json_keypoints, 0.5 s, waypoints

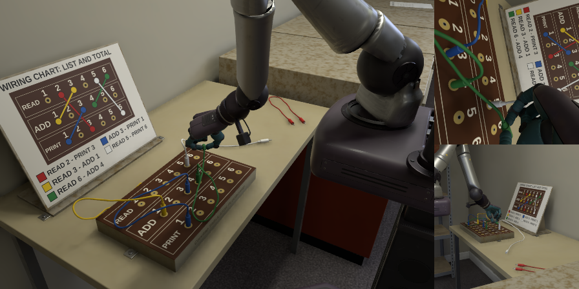R 464 47 92, 25 -35 -90, 81 59 -1, 1, tips 18 35 106, 19 58 108, 7 45 63, -10 42 56, -22 42 51. Base. Camera 4 734 612, 44 -73 -52, -85 -52 0
{"arm": {"points": [434.2, 89.9, 199.8, 455.8, 41.2, 91.8, 473.0, 53.6, 91.7], "thumb": [17.7, 35.3, 105.9], "index": [18.7, 57.7, 108.2], "middle": [6.5, 45.2, 62.6], "ring": [-9.9, 42.3, 56.2], "little": [-21.6, 41.7, 51.1]}, "base": [0.0, 0.0, 0.000]}

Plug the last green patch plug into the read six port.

{"arm": {"points": [475.1, 40.4, 246.1, 469.3, 29.4, 126.3, 486.1, 40.6, 126.2], "thumb": [19.0, 50.7, 97.2], "index": [21.5, 42.6, 98.3], "middle": [6.6, 44.4, 63.4], "ring": [-10.4, 41.8, 56.7], "little": [-21.2, 41.7, 51.1]}, "base": [-0.2, -0.4, 0.000]}
